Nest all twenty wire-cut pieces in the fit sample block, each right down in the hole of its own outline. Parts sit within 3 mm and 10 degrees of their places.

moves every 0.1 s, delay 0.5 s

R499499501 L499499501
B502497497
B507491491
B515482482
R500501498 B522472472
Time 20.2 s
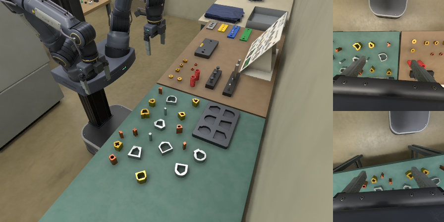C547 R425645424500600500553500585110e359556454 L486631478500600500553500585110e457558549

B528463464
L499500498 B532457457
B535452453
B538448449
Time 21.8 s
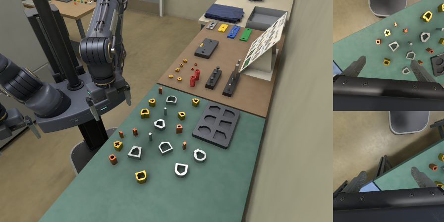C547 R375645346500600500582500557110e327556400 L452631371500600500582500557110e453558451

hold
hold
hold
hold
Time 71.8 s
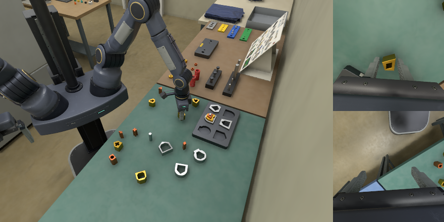C547 R372645343500600500583500555110e324556397 L517695426500600500487500599036e479570445

L504471502
L519467506
L537472509
L553485514
L562495516
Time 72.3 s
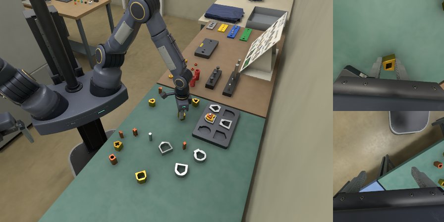C547 R372645343500600500583500555110e324556397 L517695426500600500487500599031e479570446

L565501517
L561503516
L547505513
L532506509
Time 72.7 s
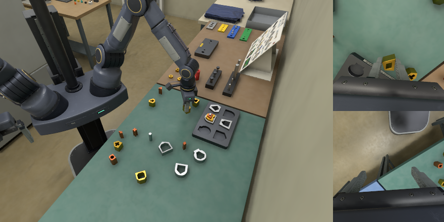C547 R372645343500600500583500555110e324556397 L525683428500600500487500599031e477567451

L516505504
L505503501
hold
hold
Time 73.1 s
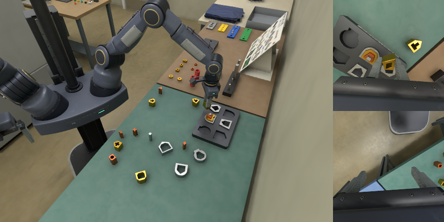C547 R373645343500600500583500555110e324556397 L552683435499600500487500599031e490579450

hold
L498498500500499498500
L496499500500499497500
L496500500500500497500
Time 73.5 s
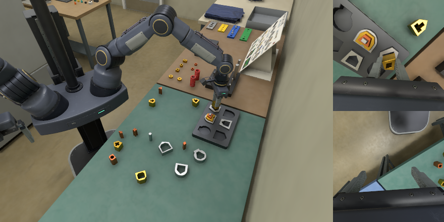C547 R373645343500600500583500555110e324556397 L561686438500600500487500599031e496585450

L498501500501500498500
L501502500
L501503500500500499500
L500503501
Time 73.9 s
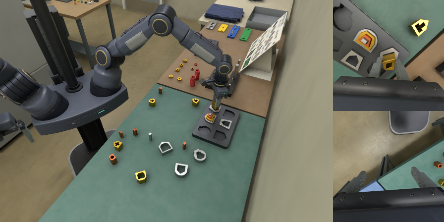C547 R373645343500600500583500555110e324556397 L561686437502600500486500599031e495585450

L499502501
L499501500
hold
hold
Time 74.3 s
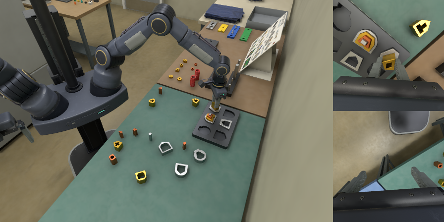C547 R373645343500600500583500555110e324556397 L561687437504600501486500599031e495584449

hold
L499502501
L499506501
L499509500
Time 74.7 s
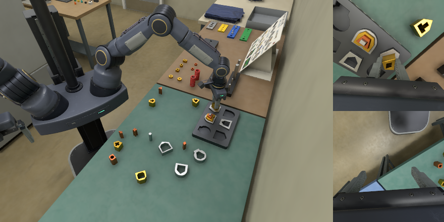C547 R373645343500600500583500555110e324556397 L561688437505600500486500599031e495585449

L499508500
L499505501
L499503501500500500510
L499501500500500500508
hold
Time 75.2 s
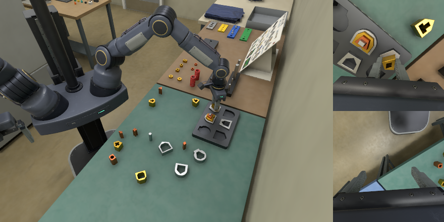C547 R373645343500600500583500555110e324556397 L561691437505600501487500599031e496585449

L499500500
L499498501
L498491501
L495484503500500500515
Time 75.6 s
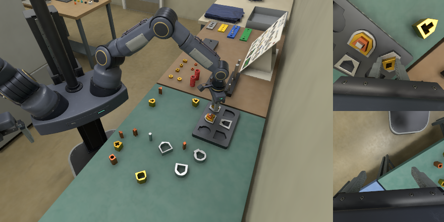C547 R372645343500600500583500555110e324556397 L561693437505600501487500599033e497587448

L484483510500499501500
L471486519500499502500
L459493525499499502500
L454499528499498502500
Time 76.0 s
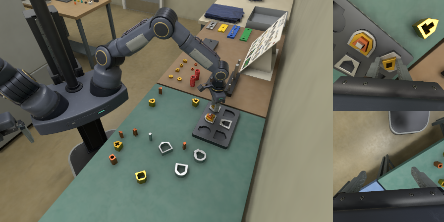C547 R373645343500600500583500555110e324556397 L561693437505600501487500599039e497587448

L461505523500498502500
L474507516500499502500
L486507509
L495503503
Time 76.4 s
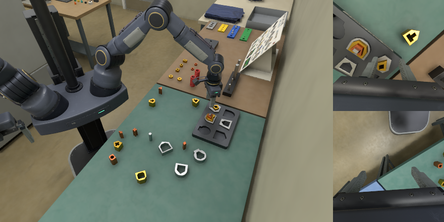C547 R373645343500600500583500555110e324556397 L552687443503600500486500599054e492580452

L498501501
hold
hold
hold
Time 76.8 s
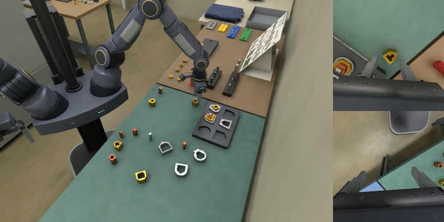C547 R372645343500600500583500555110e324556397 L538689451501600500483501599054e486572458

L500506499
L500512499500501500500
L499513499
L499510500500500500460
L499505501500500500460
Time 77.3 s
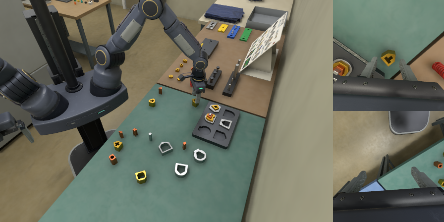C547 R373645343500600500583500555110e324556397 L538690452500600500484500599054e486572458

L499501501500500500460
hold
L499499500500500500460
hold
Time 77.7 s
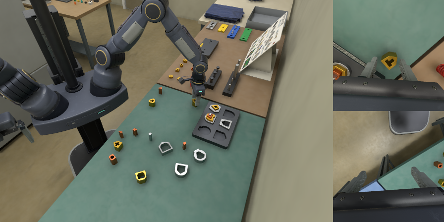C547 R373645343500600500583500555110e324556397 L538695451500600500484500599054e488575457

L500497500
L500486499
L503471497
L512458486500497500500
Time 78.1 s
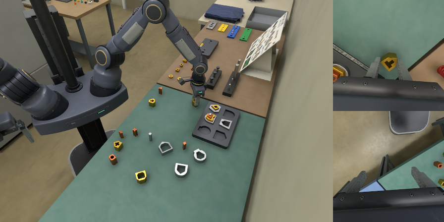C547 R373645343500600500583500555110e324556397 L538696451500600500484500599039e489576457

L522454472500496500500
L532465460500495500500
L538481454500493500500
L541493451500493500500
L541498451500493499500
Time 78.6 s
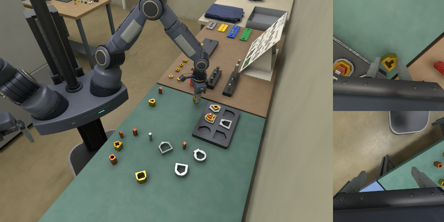C547 R373645343500600500583500555110e324556397 L539687450500600500484500599039e486573458

L539503454500494499500
L533509461499495499500
L521518475499496499500
L511523487
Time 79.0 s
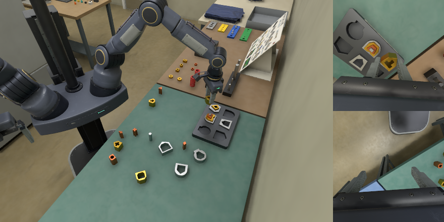C547 R373645343500600500583500555110e324556397 L554675432499600500475500597039e487575451

L504518495
L501510499
hold
hold
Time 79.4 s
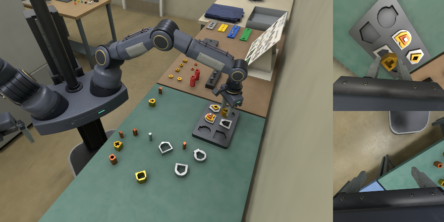C547 R373645343500600500583500555110e324556397 L569678413499600500467499594039e497594438

hold
L498500499
L497502498
L498503499
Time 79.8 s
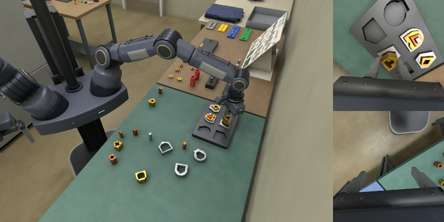C547 R373645343500600500583500555110e324556397 L571686411500600500466500594039e501602436

L500503501
L500503502
L499503501
hold
hold
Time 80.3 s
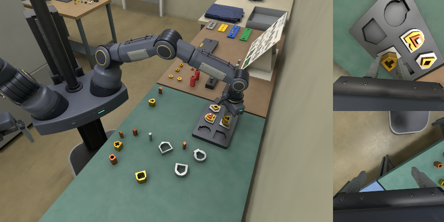C547 R373645343500600500583500555110e324556397 L571686411500600500466500594039e501602436

hold
L499503500
L499507500
L499508500
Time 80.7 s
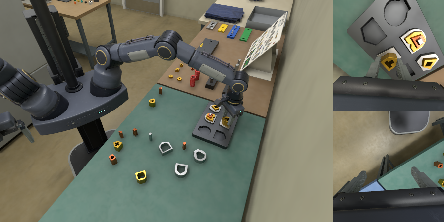C547 R373645343500600500583500555110e324556397 L571688411500600500466500594039e501603436

L499506501
L499505501
L499504500500499500510
L499501500500500500508
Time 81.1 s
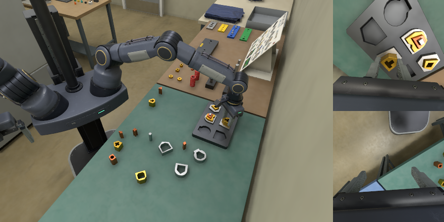C547 R373645343500600500583500555110e324556397 L571690411500600500466500594039e501604435

hold
hold
L499498501
L499490501
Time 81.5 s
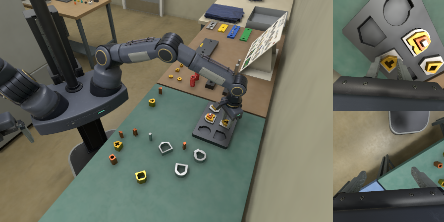C547 R373645343500600500583500555110e324556397 L571693411500600500466500594039e502606435

L497481500500499500523
L489479496
L478483492500499500500
L460489484500498500500
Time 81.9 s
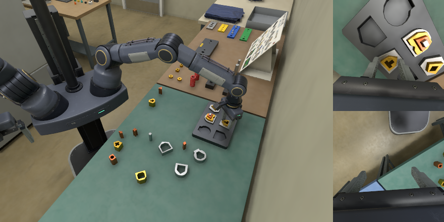C547 R373645343500600500583500555110e324556397 L571693411500600500466500594047e502606435

L445495478500497500500
L437498475500497500500
L435499475500497500500
L436499475501497500500
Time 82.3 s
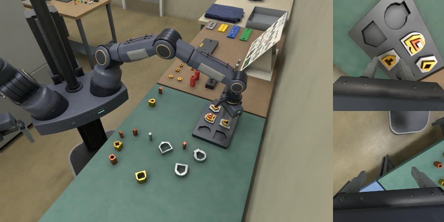C547 R373645343500600500583500555110e324556397 L568687410500600500465500594057e500602435

L435499475501497500500
L434499474500497500500
L437500475500497501500
L441502477500497501500e467491485
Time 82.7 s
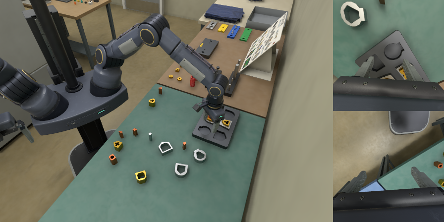C547 R372645343500600500583500555110e324556397 L545685400500600499461501592070e488586432

L449506480500497500500e471495485
L464512486500498500500e483501487
L481516493e495506488
L493513499
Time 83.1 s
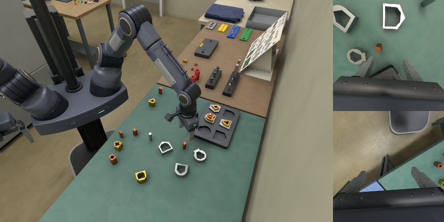C547 R372645343500600500583500555110e324556397 L517685388501600500457500590070e472576427

L498507501
L500503501
hold
hold
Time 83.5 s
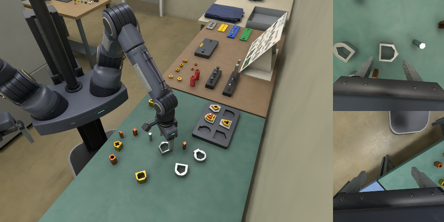C547 R372645343500600500583500555110e324556397 L498689381501600500454500589070e461573421

hold
hold
hold
L500499501
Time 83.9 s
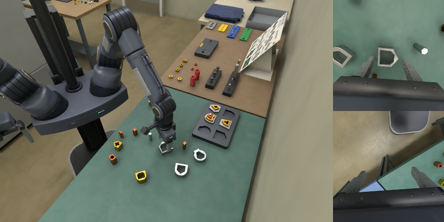C547 R372645343500600500583500555110e324556397 L497692381500600500453500589070e461575419

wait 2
L500506501
L500512500
L499513500
L499510500500499500460
L500505501500499500460
L500501501500500500460
hold
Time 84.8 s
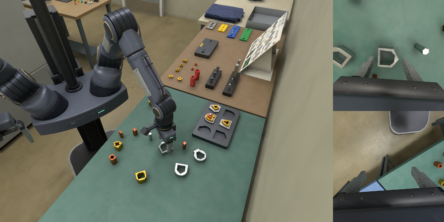C547 R372645343500600500583500555110e324556397 L497694381500600500454500589070e461575418

L500500501499500500460
L500500501499500500490
L500497501500500500490
L500484501500501500490
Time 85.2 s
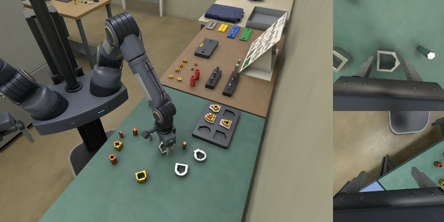C547 R372645343500600500583500555110e324556397 L497697380500600500453500588066e462578416

L503469502500504500500
L513462504500515500500
L524463506500527500500
L534477508500537500500
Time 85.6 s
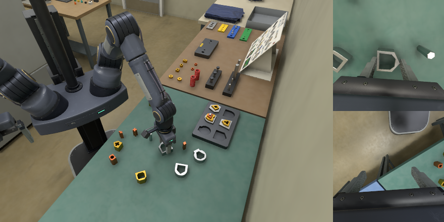C547 R372645343500600500583500555110e324556397 L497697380500600500453500588056e463578416

L541491510500544500500
L542499510500546500500
L542499510499547500500
L541499510499547500500
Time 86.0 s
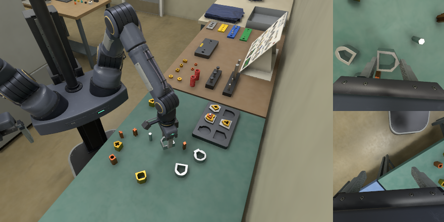C547 R372645343500600500583500555110e324556397 L501685381500600500467500595056e462573422

L542499510500548499500
L541499510500546499500
L541499510500547500500
L542499510500548500500
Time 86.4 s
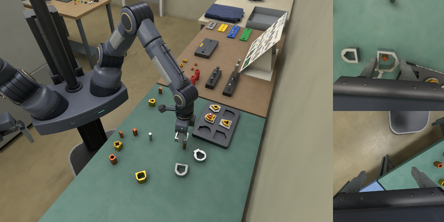C547 R373645343500600500583500555110e324556397 L518681385500600500532500595056e474575430

L542499510499548500500
L541502510499547500500
L539507510500545499500
L531515508500536499500
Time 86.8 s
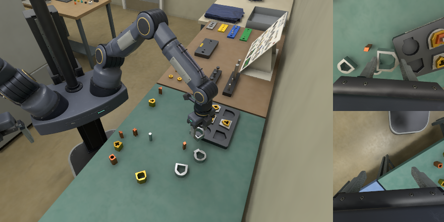C547 R372645343500600500583500555110e324556397 L536682389500600500585500552056e486582435

L520519505499523499500
L509515502499512499500
L502507501500504500500
L499502501
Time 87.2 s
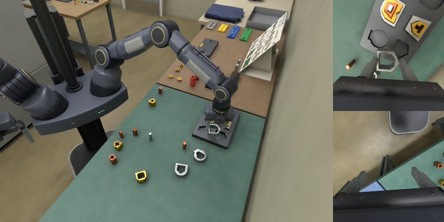C547 R373645343500600500583500555110e324556397 L554683393499600500599501484056e497593439

L498500501500500500500
L499499500
L499498500
hold
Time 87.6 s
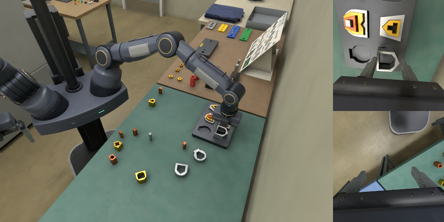C547 R373645343500600500583500555110e324556397 L562690395500600500589500455056e503604439

hold
L499499501
L499500501
L499501500
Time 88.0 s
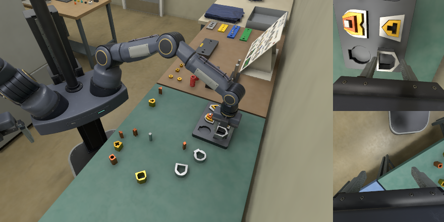C547 R373645343500600500583500555110e324556397 L562690395500600500589500455056e503604439

L498502499
L498503498
L498503499
L499502501
L500501501
hold
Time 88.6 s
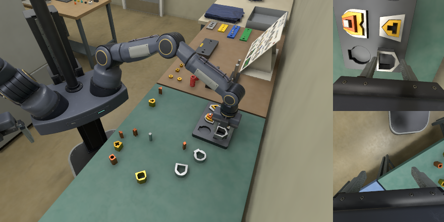C547 R373645343500600500583500555110e324556397 L562691395500600500589500455056e503605439

hold
hold
hold
hold
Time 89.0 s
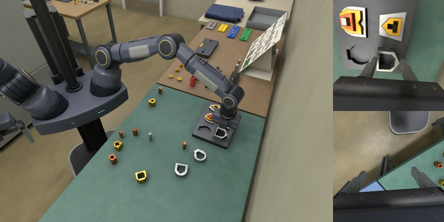C547 R372645343500600500583500555110e324556397 L562692394500600500589500455056e503605439

L499498500
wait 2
L499501500
L499503500
L499504500
L499504500500500500510
L499502500500500500508
hold
